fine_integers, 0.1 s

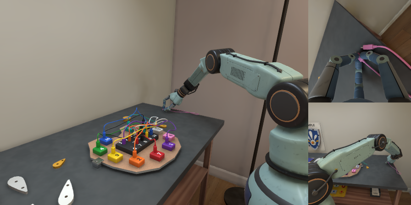R 614 -451 774, 66 8 -75, -74 -10 -66, 7, tips 0 -11 145, 11 3 145, -12 3 145. Base. Camera 34 569 1143, 53 -80 -27, -83 -56 3
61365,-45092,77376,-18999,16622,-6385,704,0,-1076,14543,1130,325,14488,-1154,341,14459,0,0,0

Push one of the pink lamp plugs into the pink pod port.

61454,-45049,77674,-18993,16639,-6355,1824,0,1324,12843,-1970,-1175,11888,1946,-1059,11959,6,-3,1
